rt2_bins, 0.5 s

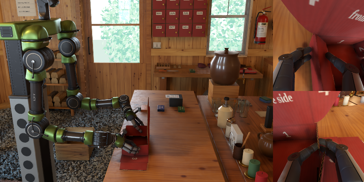R 559 -125 863, 88 8 -46, 8 -100 -1, 0, tips 0 -6 144, 12 8 146, -12 8 147. L 563 104 874, 64 -30 -71, -17 -95 25, 36, tips 0 27 144, 12 -26 146, -12 -26 146. Base. Camera 716 -1502 1650, -11 95 -30, 99 11 -1

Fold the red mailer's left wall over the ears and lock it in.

0 128 128 132 126 150 132 255 128 128 128 128 128 128 128 128 128 130 132 122 153 115 153 225 128 120 126 128 136 127 128 136 127 128 128 128
